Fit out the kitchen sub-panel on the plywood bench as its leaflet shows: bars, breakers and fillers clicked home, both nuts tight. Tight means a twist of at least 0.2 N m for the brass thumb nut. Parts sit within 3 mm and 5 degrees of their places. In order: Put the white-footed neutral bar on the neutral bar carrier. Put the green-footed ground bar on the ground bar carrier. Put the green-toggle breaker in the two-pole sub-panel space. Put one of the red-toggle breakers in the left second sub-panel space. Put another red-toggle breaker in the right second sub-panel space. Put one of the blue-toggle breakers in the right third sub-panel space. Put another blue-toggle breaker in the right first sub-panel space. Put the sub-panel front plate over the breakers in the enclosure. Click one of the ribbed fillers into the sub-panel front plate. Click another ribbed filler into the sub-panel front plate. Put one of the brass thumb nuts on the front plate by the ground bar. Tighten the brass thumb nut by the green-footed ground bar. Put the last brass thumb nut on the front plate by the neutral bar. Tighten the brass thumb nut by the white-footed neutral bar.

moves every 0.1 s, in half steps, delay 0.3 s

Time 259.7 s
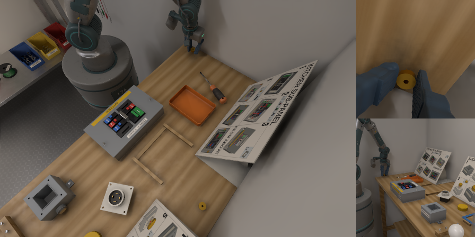C563 R515671439507598520413496550024e443541425

R458446429500474500500
R445476405499466503500
R434492390499462503500
R430500383498460501500
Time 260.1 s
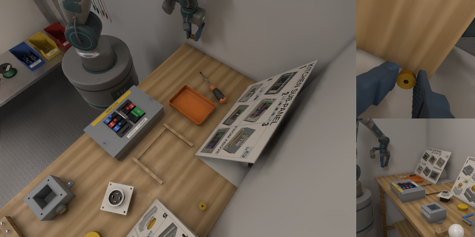C563 R512650434506598520411497545024e429535423

R429500381497458499500
R429500381497458502500
R431500380497458502500
R431500380497458502500
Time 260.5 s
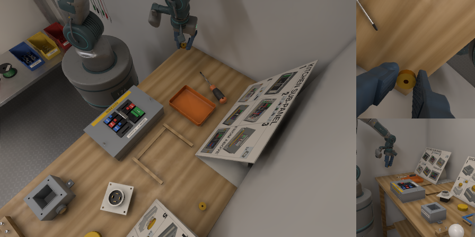C563 R499647410500598522401497516024e421534418

R429500381497458502500
R430500383497458502500
R433502384498458501500
R439508394498462501500
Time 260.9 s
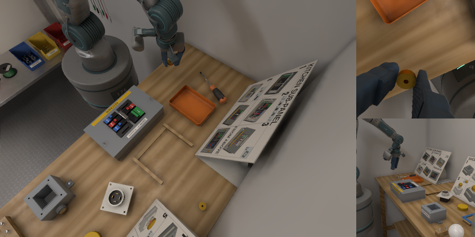C563 R487647388495598521401497490024e420534414

R447516408498468501500
R463526438497478502500
R479534466497486502500
R490532487
